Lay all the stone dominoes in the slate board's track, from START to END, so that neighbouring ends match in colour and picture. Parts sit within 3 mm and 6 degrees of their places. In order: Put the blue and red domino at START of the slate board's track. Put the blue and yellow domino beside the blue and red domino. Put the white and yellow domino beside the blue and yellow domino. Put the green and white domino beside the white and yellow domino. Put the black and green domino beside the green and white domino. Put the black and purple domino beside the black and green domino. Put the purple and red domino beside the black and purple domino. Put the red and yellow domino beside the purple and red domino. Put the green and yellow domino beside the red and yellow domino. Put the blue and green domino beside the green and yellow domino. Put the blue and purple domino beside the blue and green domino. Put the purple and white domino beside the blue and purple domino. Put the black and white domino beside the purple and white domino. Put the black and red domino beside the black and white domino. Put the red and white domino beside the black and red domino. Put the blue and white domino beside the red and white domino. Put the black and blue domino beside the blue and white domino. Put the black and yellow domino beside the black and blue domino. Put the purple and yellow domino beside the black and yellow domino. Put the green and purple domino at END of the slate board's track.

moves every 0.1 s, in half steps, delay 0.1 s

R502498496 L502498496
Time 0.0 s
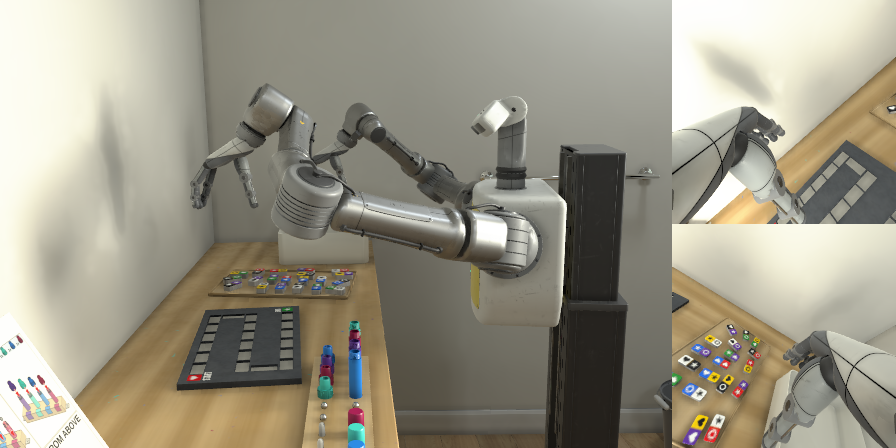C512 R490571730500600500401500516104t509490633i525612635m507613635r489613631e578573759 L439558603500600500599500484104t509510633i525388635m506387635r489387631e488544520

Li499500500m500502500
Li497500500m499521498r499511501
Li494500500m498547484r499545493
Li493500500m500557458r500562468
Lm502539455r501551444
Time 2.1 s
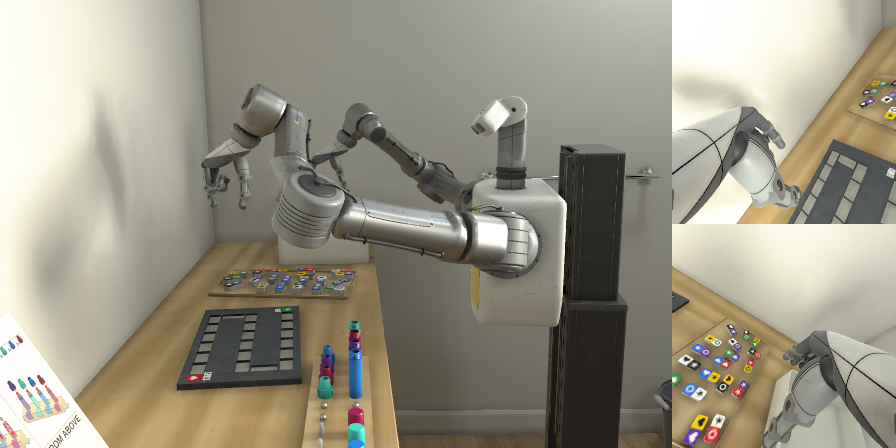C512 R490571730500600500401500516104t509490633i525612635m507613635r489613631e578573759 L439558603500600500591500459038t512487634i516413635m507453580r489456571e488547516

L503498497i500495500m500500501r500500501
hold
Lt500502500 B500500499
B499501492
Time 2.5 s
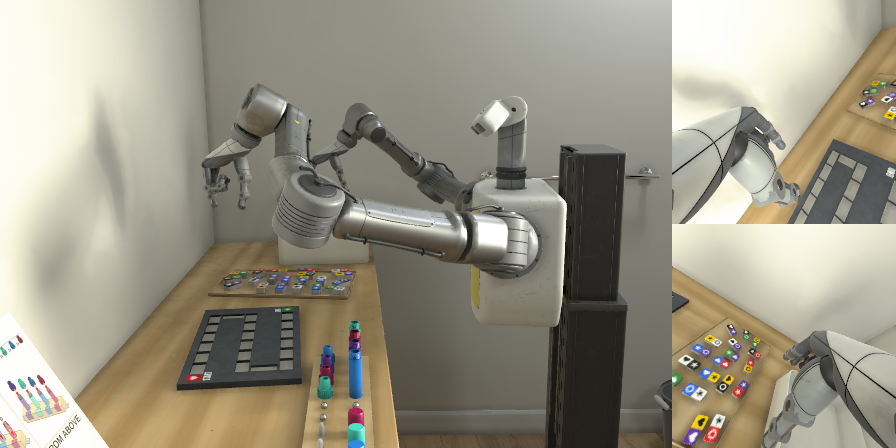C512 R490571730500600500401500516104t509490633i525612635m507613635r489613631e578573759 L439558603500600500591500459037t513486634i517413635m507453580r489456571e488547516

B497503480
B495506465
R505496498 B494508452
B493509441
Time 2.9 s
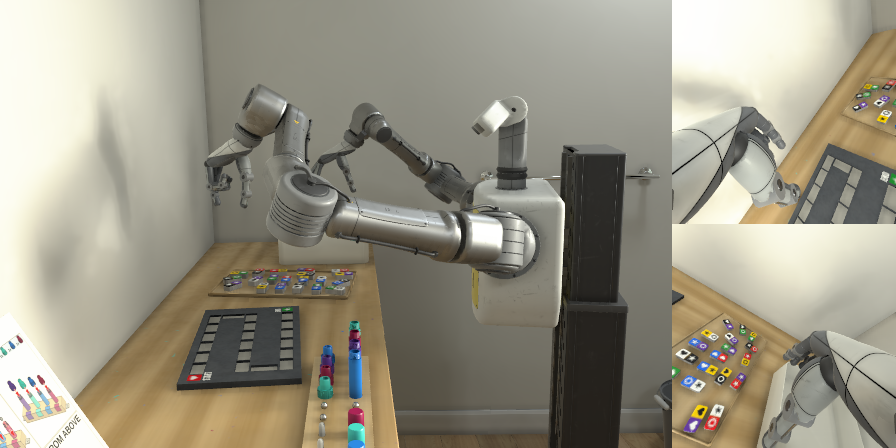C512 R497571734500600500402500522104t509490633i525612635m507613635r489613631e588573759 L440558611500600500589500454037t513486634i517413635m507453580r489456571e485547521

B492510433
B491512427
B491513423
B491513421
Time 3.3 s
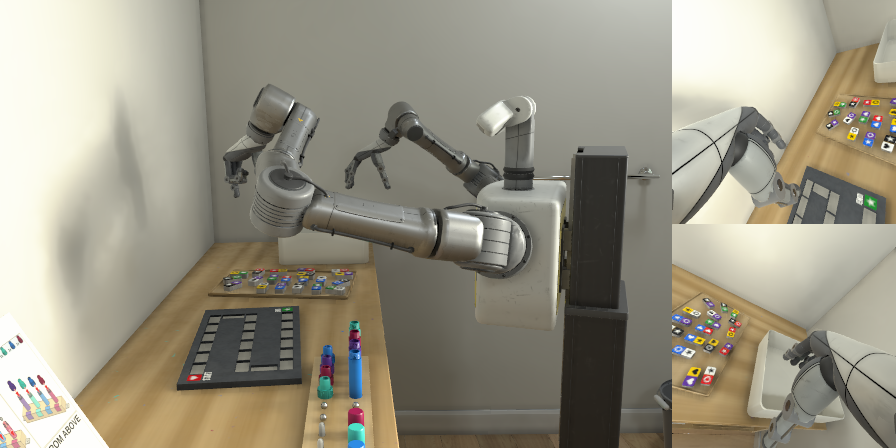C512 R526571748500600500408500539104t509490633i525612635m507613635r489613631e619573755 L447558637500600500579500439037t513486634i517413635m507453580r489456571e474547541

B491512423
B491511429
B492510436
B493509446
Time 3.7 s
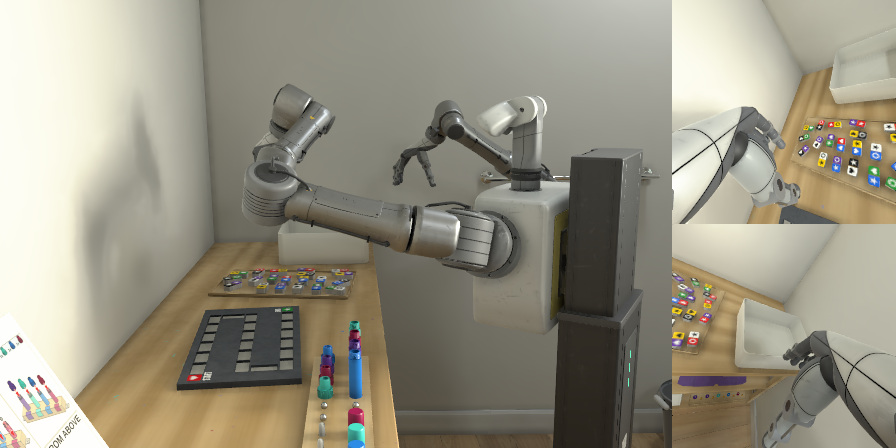C512 R563571756500600500419500558104t509490633i525612635m507613635r489613631e655573743 L461558665500600500564500423037t513486634i517412635m507453580r489456571e467547566

B495507458
B496504471
B498502485
hold
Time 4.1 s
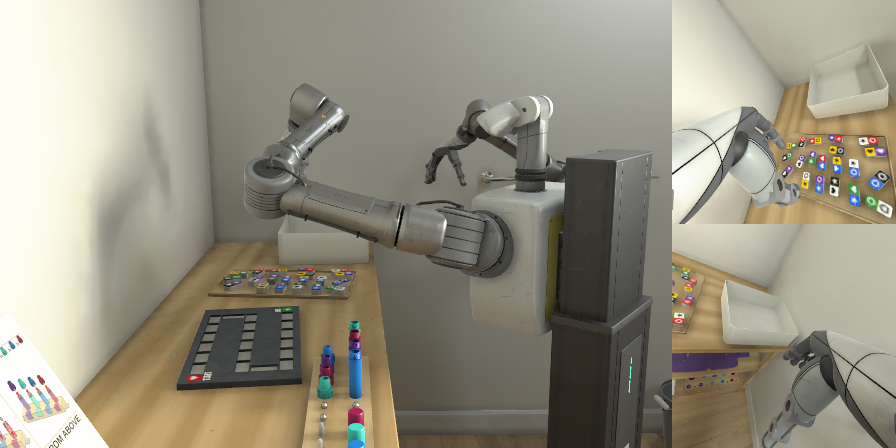C512 R584571757500600500427500568104t509490633i525612635m507613635r489613631e674573733 L472558680500600500553500415037t513486634i517412635m507453580r489456571e465547581

hold
hold
hold
hold
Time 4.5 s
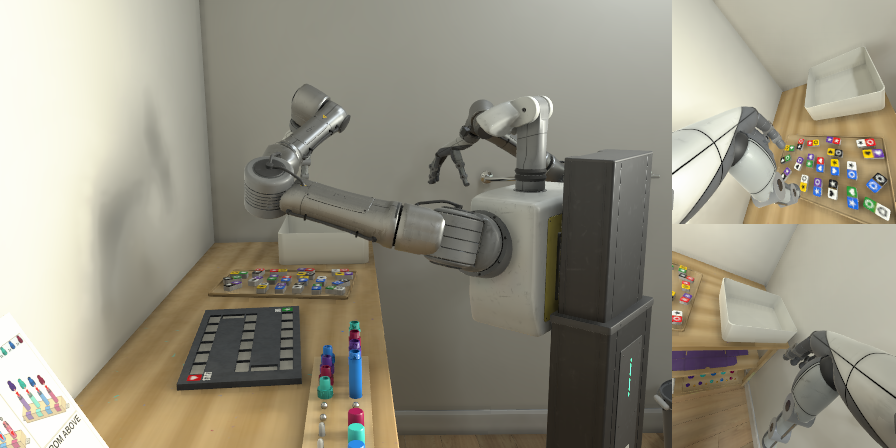C512 R586571757500600500428500569104t509490633i525612635m507613635r489613631e675573732 L472558681500600500553500415037t513486634i517412635m507453580r489456571e465547582

L497512503500506500500
L492528512500512500500
L486546520500518500500
L484558526500524500500
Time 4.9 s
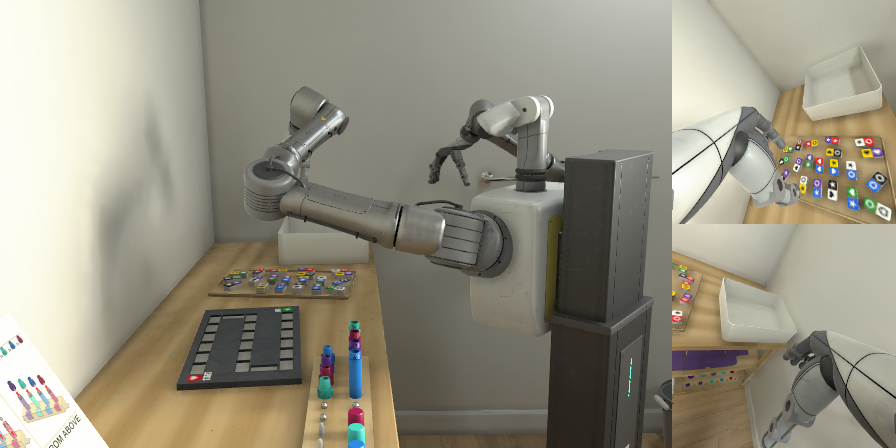C512 R586571757500600500428500569104t509490633i525612635m507613635r489613631e675573732 L472560682500600500549500413037t513486634i517412635m507453580r489456571e464549582

L480570530500530500500
L479578532502532501500
L478586534503532499500
L480592533503532499500
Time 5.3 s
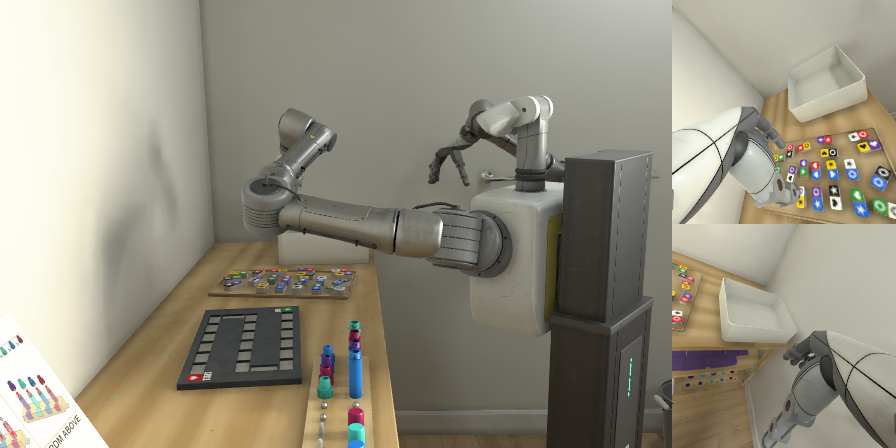C512 R586571757500600500427500569104t509490633i525612635m507613635r489613631e675573732 L468574689500600499531499405037t513486634i517412635m507453580r489456571e463559584

L480600533500532500500
L480606533502530501500
L482614529502528501500e505560518
L485620524502524501500
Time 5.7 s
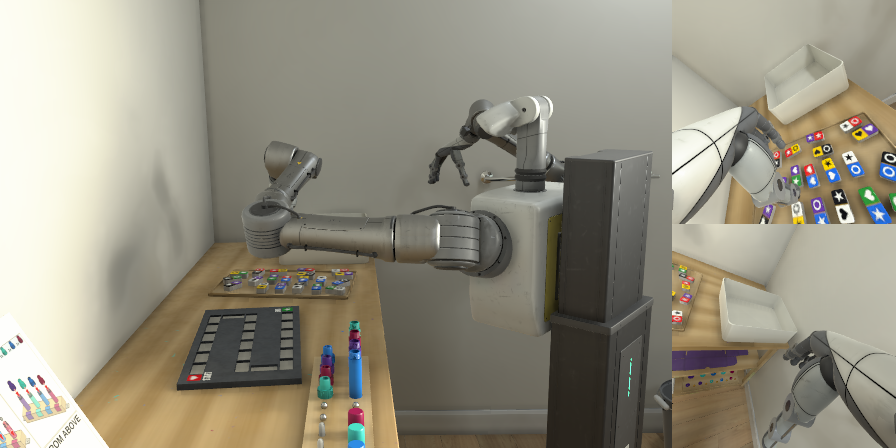C512 R586571757500600500428500569104t509490633i525612635m507613635r489613631e675573732 L464595697500600499508499400037t513486634i517412635m507453580r489456571e463571587

L488624516500518500500
L493620510500512500500
L497576503
L498528499
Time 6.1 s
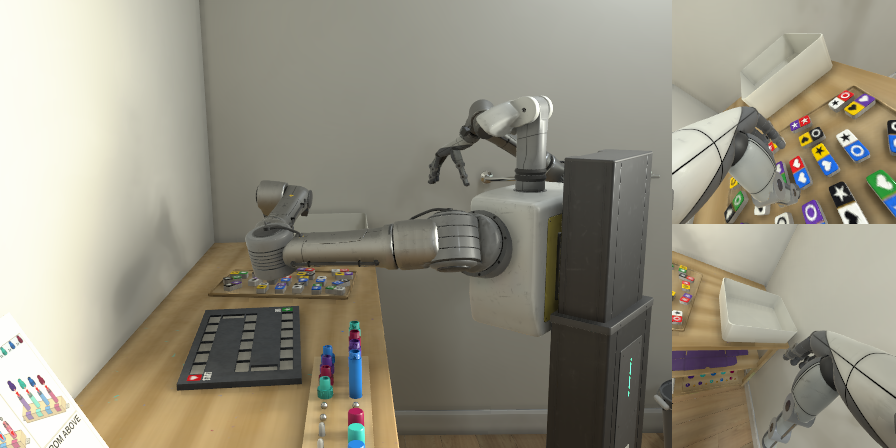C512 R586571757500600500427500569104t509490633i525612635m507613635r489613631e675573732 L461621701500600499494499400037t513486634i517412635m507453580r489456571e464584590

hold
hold
hold
hold
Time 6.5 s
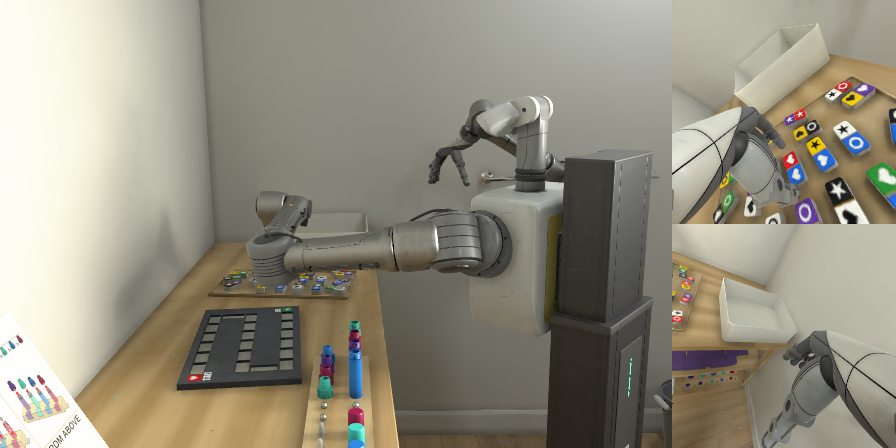C512 R586571757500600500427500569104t509490633i525612635m507613635r489613631e676573732 L461624701500600499494499400037t513486634i517412635m507453580r489456571e465587589

L501496498
hold
hold
L501498498
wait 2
L498502499
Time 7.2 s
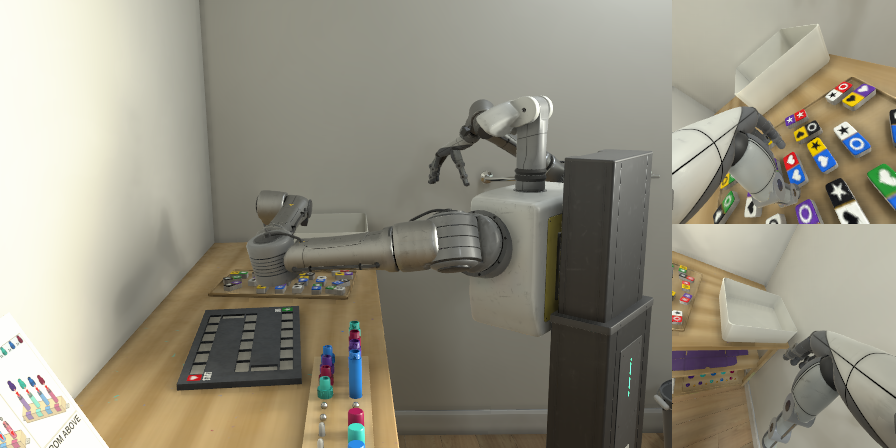C512 R586571757500600500427500569104t509490633i525612635m507613635r489613631e675573732 L461624701500600499494499400037t513486634i517412635m507453580r489456571e465586590

L497506503503500499500
L497512501
L498516499
L501522498
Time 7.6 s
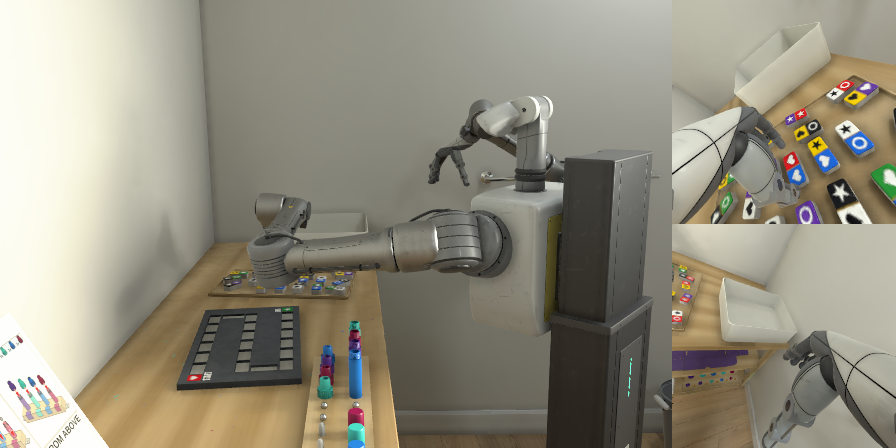C512 R586571757500600500427500569104t509490633i525612635m507613635r489613631e675573732 L460626702500600500494500400037t513486634i517412635m507453580r489456571e465587590

L501522498
L502518496
L500512496
hold
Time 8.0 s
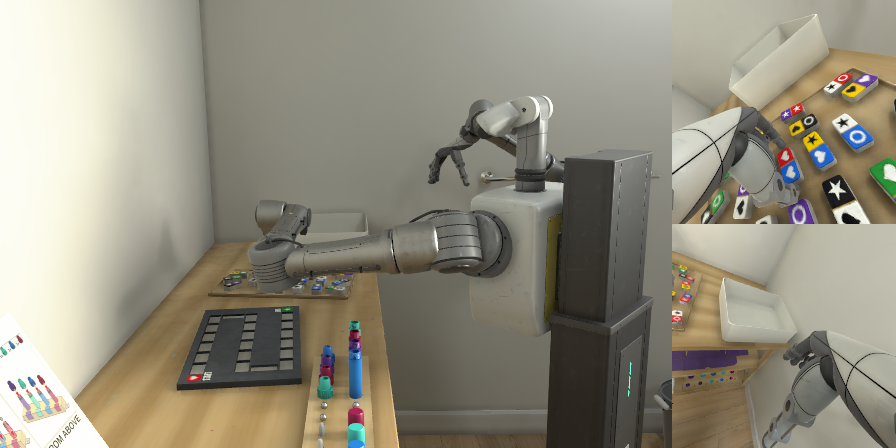C512 R586571757500600500427500569104t509490633i525612635m507613635r489613631e675573732 L461631702500600500494500400037t513486634i517412635m507453580r489456571e466590590

L501500498
L501498498
hold
Lt500499500i499502500
Lt501495500i500505500
Lt501496500i500505500
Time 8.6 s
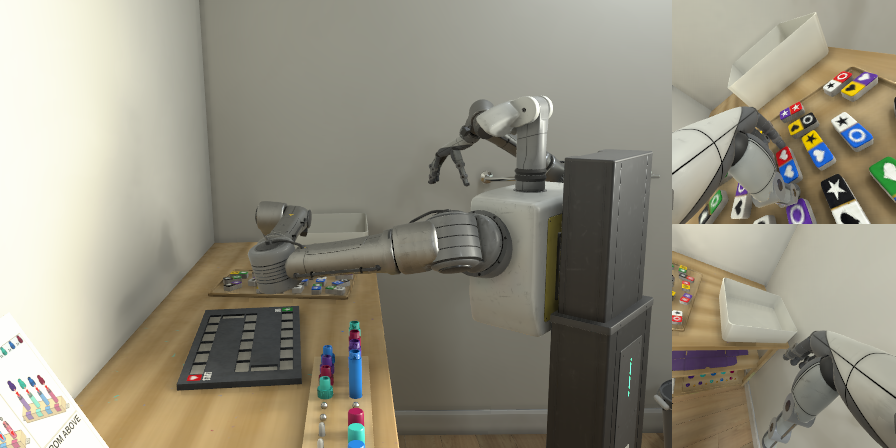C512 R586571757500600500428500569104t509490633i525612635m507613635r489613631e675573732 L460631702500600500494500400037t513486634i516413635m507453580r489456571e466591590

Li500505500
Lt500502500i500499500
Lt500496500i501505500m500500499r500500499
Lt500490499i501511499m500500496r500500497
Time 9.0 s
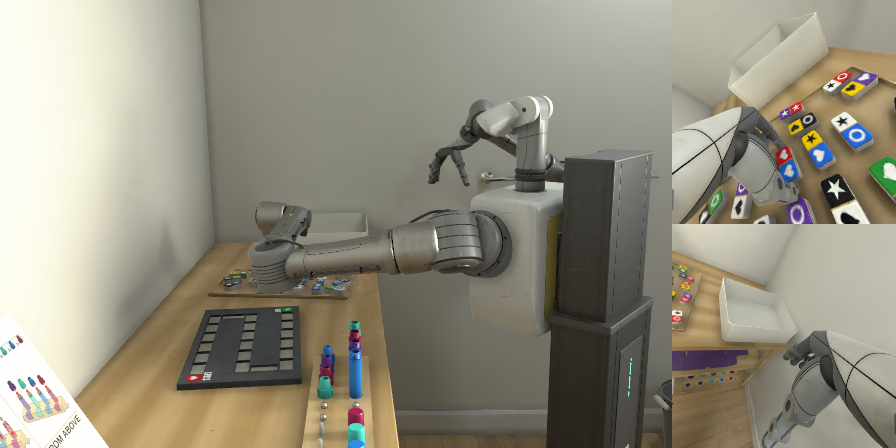C512 R586571757500600500427500569104t509490633i525612635m507613635r489613631e675573732 L460631702500600500494500400033t513484634i516417635m507453580r489456571e466591590

Lt501484498i501516497
Lt501485498m500500497r500500497
L501492498t501483497i501516497m500500497r500500497
L501482498t501483497m500500497r500500497
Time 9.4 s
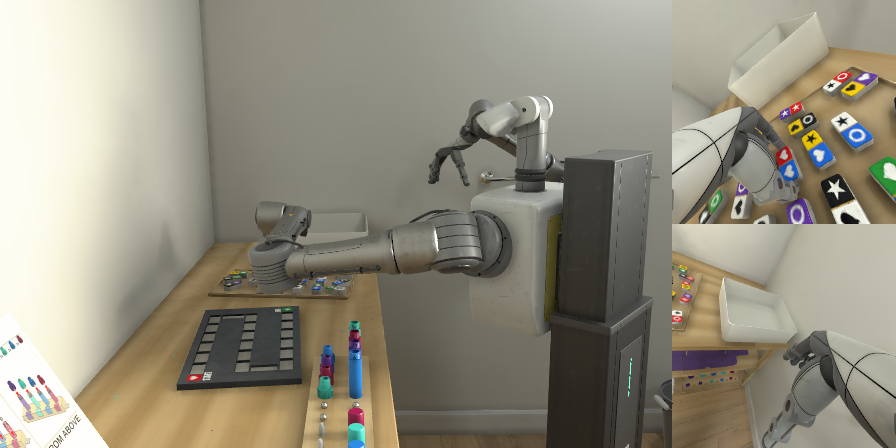C512 R586571757500600500427500569104t509490633i525612635m507613635r489613631e675573732 L460631702500600500494500400030t513482634i516420635m507453576r489456568e466591590

L501470498t501483497m500500497r500499497
L499460493500498500500t501484497m500500497r500499497
L495454472500486500500t500484497i502516497m500500497r500499497
L491454447500472500500t500484498m500500497r500499497
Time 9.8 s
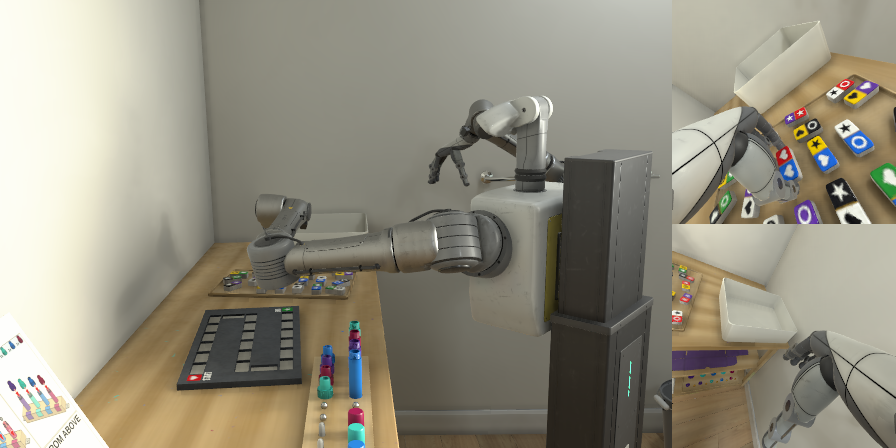C512 R586571757500600500427500569104t509490633i525612635m507613635r489613631e675573732 L460625702500600500495500400030t513482634i516419635m507453572r489455564e465588590

L486468416500456500500t500484498m500499497e478488424
L480484394500444500500t500484497r500499498e479494407
L478496375500432500500t500484497
L477498368499428497500t500484497m500499499
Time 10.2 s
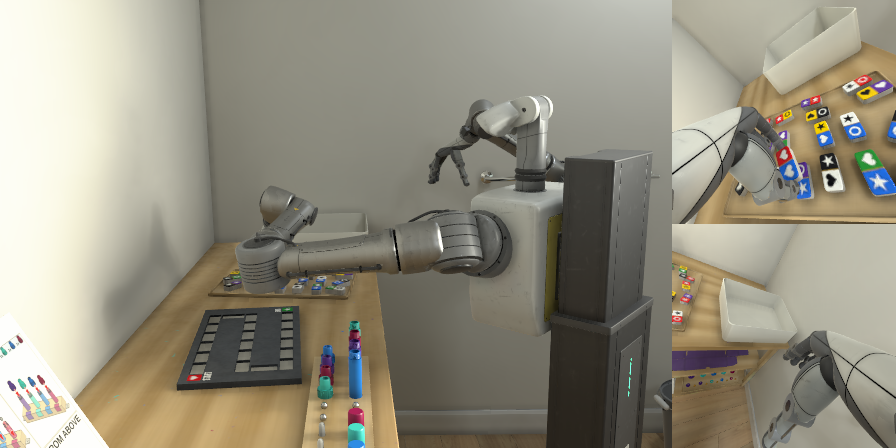C512 R586571757500600500427500569104t509490633i525612635m507613635r489613631e675573732 L457620684499600501529501404030t513482634i516419635m507452568r489454561e461586574

L477500364499426497500t500484497
L475500363498426499500t500484497
L475502363498424499500t500484497
L474500365498424499500t500484497
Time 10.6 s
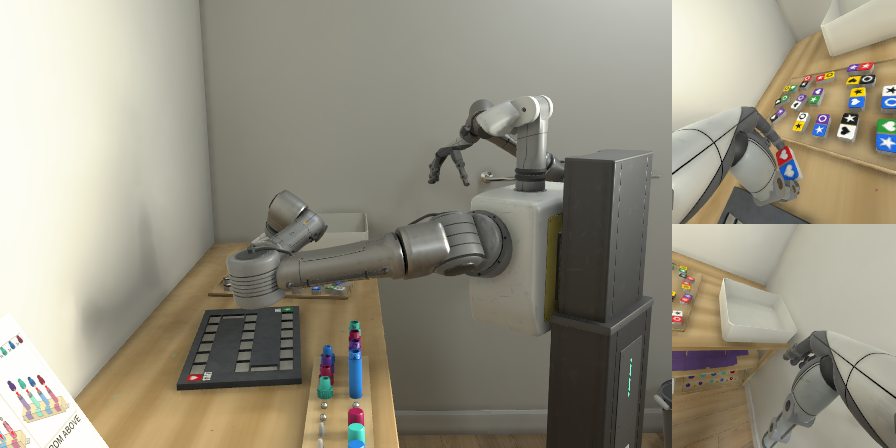C512 R586571757500600500427500569104t509490633i525612635m507613635r489613631e676573732 L452620656500600502573501432030t513482634i516419635m507451568r489454560e460586552

L474500365496424498500t500484497e508480429
L475500363496426498500t500484497
L477500364496426498500t499484497
L477500364496424498500t499484497
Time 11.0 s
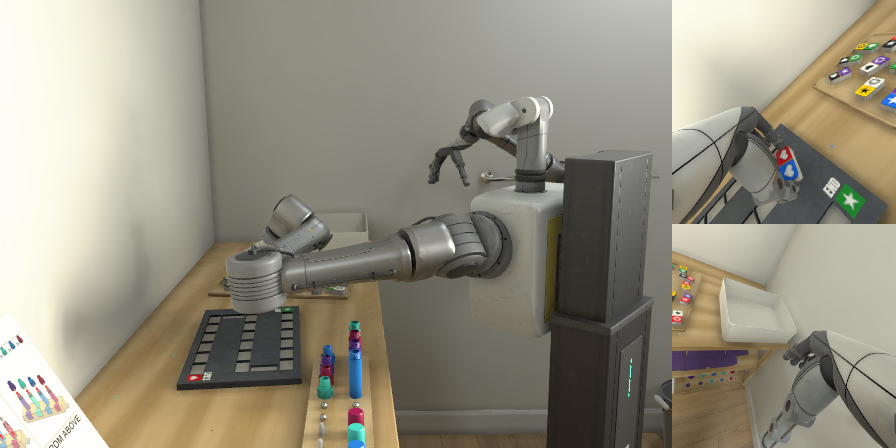C512 R586571757500600500427500569104t509490633i525612635m507613635r489613631e675573732 L447620629500600502598500479031t513482634i516419635m507451568r489454560e462583535

L475500363496424500500t499484497e517454439
L475500363496424498500t499484497e523438436
L475500363496424498500t499484497e527428436
L476502366496426498500t499484497e530436445
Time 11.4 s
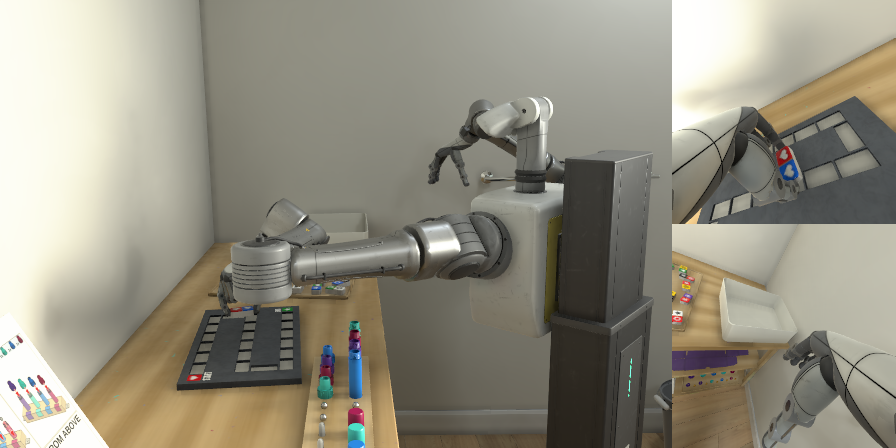C512 R586571757500600500428500569104t509490633i525612635m507613635r489613631e675573732 L442620601500600502595500532031t513482634i516419635m507451568r489454560e467574520

L478506380496434498500t499484497
L481508397496444498500t499484497
L487512423498458499500t499484497
L491512447498470499500t499484497
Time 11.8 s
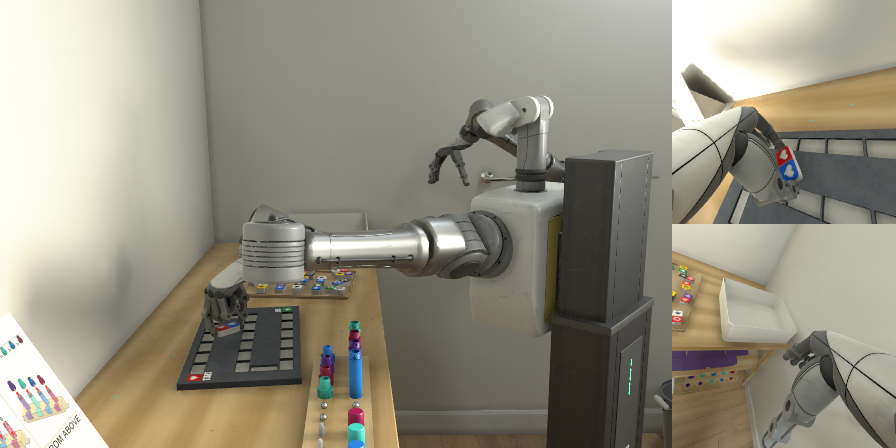C512 R586571757500600500427500569104t509490633i525612635m507613635r489613631e675573732 L438621578500600501572500570031t513482634i516419635m507451568r489454560e473563509

L496508474498484499500t499484497
Lt499484497
L501500498t499484497
L501498498t499484497
